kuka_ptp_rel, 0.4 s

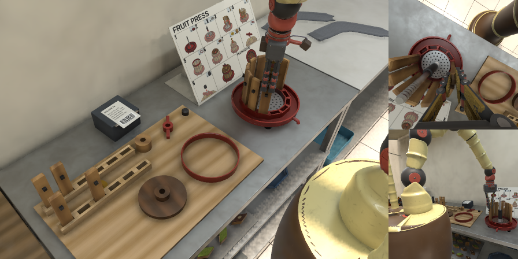R joints 24 17 37 90 0 35 -62, 530 -226 171, -1 0 -100, -61 80 1, 11. Torso joints 343. Base. Camera -13 509 884, 54 -43 -72, -61 -79 1

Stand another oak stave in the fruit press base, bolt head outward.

PTP_REL {A1 0.00, A2 0.17, A3 0.02, A4 -0.11, A5 -0.01, A6 -0.07, A7 0.01}
GRIP(7.4)
